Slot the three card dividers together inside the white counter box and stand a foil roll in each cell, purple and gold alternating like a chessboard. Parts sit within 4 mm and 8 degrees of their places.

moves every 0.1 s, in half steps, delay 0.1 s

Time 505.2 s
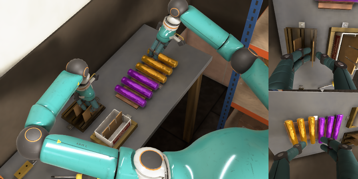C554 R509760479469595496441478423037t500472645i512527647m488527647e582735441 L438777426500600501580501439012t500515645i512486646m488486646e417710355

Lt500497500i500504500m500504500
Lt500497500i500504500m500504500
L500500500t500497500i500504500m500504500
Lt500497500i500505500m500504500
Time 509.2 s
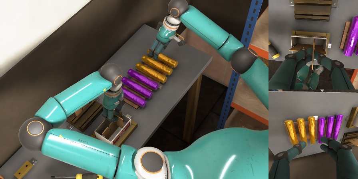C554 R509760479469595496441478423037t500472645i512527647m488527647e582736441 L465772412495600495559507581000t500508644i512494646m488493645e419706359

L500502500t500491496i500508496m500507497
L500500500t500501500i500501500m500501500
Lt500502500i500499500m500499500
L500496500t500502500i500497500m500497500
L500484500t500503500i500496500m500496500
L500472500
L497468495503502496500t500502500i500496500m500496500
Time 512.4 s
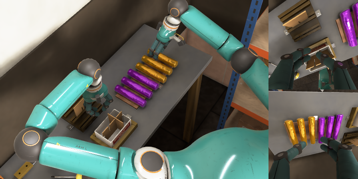C554 R509760479469595496441478423037t500472645i512527647m488527647e582735441 L449769419500600499595500531013t500516645i512486646m488486647e418706351

L447500537501590502500
L449500536501582502500e503500514
L452502534500572500500e505496518
L452504534500562500500e503504519
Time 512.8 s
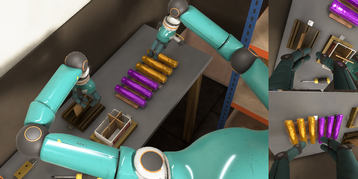C554 R509760479469595496441478423037t500472645i512527647m488527647e582736441 L438769427500600500595500469013t500516645i512486646m488486647e418707355

L454510533500552500500
L466518525500534500500
L480518513501516502500
L493512504
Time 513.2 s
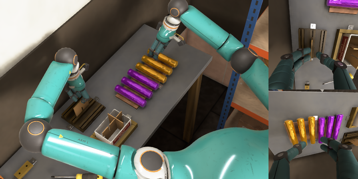C554 R509760479469595496441478423037t500472645i512527647m488527647e582736441 L429771433500600499580499440013t500516645i512486646m488486647e419708359

hold
hold
L500500500
L500502500
L500510500
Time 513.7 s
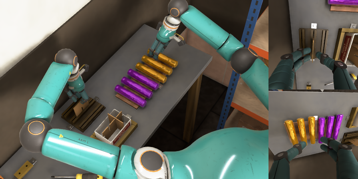C554 R509760479469595496441478423037t500472645i512527647m488527647e582736441 L429772433499600500580500439013t500516645i512486646m488486647e419709360

L499522498501500497500
L499526498
L500524500t500496500i500503501m500504500
L500516500t500495500i500504501m500505500
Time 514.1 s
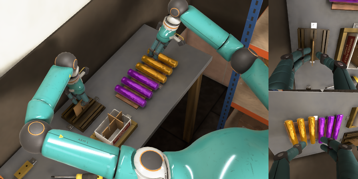C554 R509760479469595496441478423037t500472645i512527647m488527647e582736441 L429777433501600500580500439013t500515645i512486646m488486647e418710359

L500508500t500495500i500504500m500505500
L500504500t500495500i500506500m500506500
Lt500495500i500506500m500505500
Lt500495500i500506500m500505500
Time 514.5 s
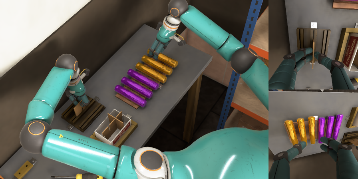C554 R509760479469595496441478423037t500472645i512527647m488527647e582736441 L429779433501600500580500439001t500510646i512491647m488492647e418711360

Lt500496498i500503498m500504498
L500498500t500488493i500509495m500510495
L500488500t500481489i500514492m500515492
L500470500t500480488i500515492m500516491
